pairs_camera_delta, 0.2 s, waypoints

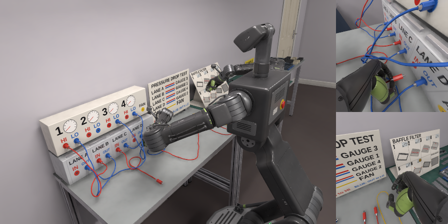R 269 -141 1587, -52 82 25, -7 -33 94, 4, tips 17 33 107, 18 61 108, 6 43 74, -10 40 66, -22 39 59. L -116 182 1301, -14 59 80, 63 -57 53, 0, tips 17 -37 106, 19 -54 108, 7 -45 62, -10 -43 56, -22 -42 51. Base. Camera 738, -6 -91 -42

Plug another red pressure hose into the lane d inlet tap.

R: grip=+1 thumb thumb_x=+0 thumb_y=+0 thumb_z=+0 index index_x=+0 index_y=+0 index_z=+0 middle middle_x=+0 middle_y=+0 middle_z=+0 ring ring_x=+0 ring_y=+0 ring_z=+0 little little_x=+0 little_y=+0 little_z=+0 | L: position x=-31 y=+13 z=+12 rotation rx=+0.2 ry=-0.8 rz=-0.5 grip=+1 thumb thumb_x=+2 thumb_y=-12 thumb_z=-6 index index_x=+2 index_y=+11 index_z=-6 middle middle_x=+0 middle_y=+1 middle_z=+1 ring ring_x=+0 ring_y=+0 ring_z=+0 little little_x=+0 little_y=+0 little_z=+0 | base forward=+0 left=+0 turn_left=+0.0
